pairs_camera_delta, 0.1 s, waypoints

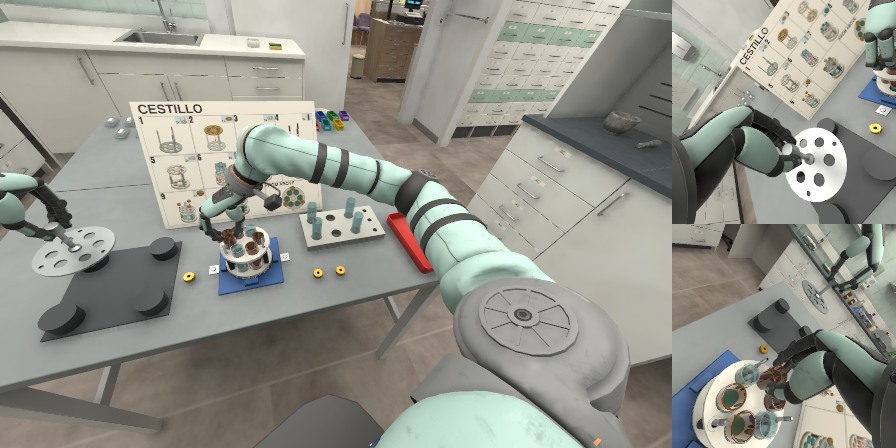R -222 21 482, -10 69 71, -95 14 -27, 20, tips 12 22 104, 20 53 105, 5 55 105. L -420 5 349, -10 69 72, 13 72 -68, 11, tips 14 -26 104, 20 -50 106, 5 -50 105. Base. Camera 495, 9 -69 -71

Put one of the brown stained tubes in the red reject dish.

R: position x=+17 y=-48 z=-49 rotation rx=+0.1 ry=+0.0 rz=-0.1 grip=-15 thumb thumb_x=+1 thumb_y=+7 thumb_z=-2 index index_x=-1 index_y=-5 index_z=-2 middle middle_x=+0 middle_y=-3 middle_z=-1 | L: position x=+1 y=-1 z=+0 rotation rx=-0.2 ry=+0.2 rz=+0.3 grip=-11 thumb thumb_x=+1 thumb_y=-10 thumb_z=-3 index index_x=-1 index_y=+6 index_z=-2 middle middle_x=+0 middle_y=+4 middle_z=-2 | base forward=+0 left=-1 turn_left=+0.0
